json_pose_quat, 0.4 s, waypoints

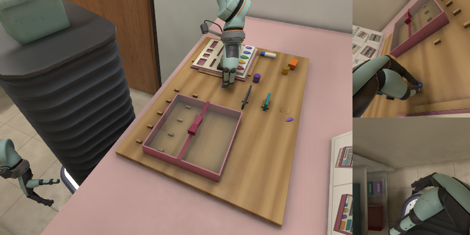R 135 -236 552, 67 57 -47, -5 -60 -80, 81, tips 13 -10 103, 18 89 104, 3 90 105. L 406 303 828, 0 1 -100, -67 74 1, 0, tips 13 -32 104, 14 -45 104, 5 -37 61. Base. Camera 661 -176 1255, -47 48 -74, 74 68 -2
{"right": {"position": [0.135, -0.236, 0.552], "rotation": [0.409, -0.838, 0.182, -0.312], "gripper": 0.081, "thumb": [0.013, -0.010, 0.103], "index": [0.018, 0.089, 0.104], "middle": [0.003, 0.090, 0.105]}, "left": {"position": [0.406, 0.303, 0.828], "rotation": [0.000, -0.362, 0.932, 0.004], "gripper": 0.000, "thumb": [0.013, -0.032, 0.104], "index": [0.014, -0.045, 0.104], "middle": [0.005, -0.037, 0.061]}, "base": [0.000, 0.000, 0.000]}

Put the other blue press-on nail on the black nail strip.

{"right": {"position": [0.135, -0.236, 0.551], "rotation": [0.410, -0.838, 0.183, -0.311]}, "left": {"position": [0.399, 0.296, 0.826], "rotation": [-0.001, -0.247, 0.969, 0.005], "thumb": [0.013, -0.040, 0.102], "index": [0.015, -0.039, 0.103], "middle": [0.005, -0.037, 0.059]}}
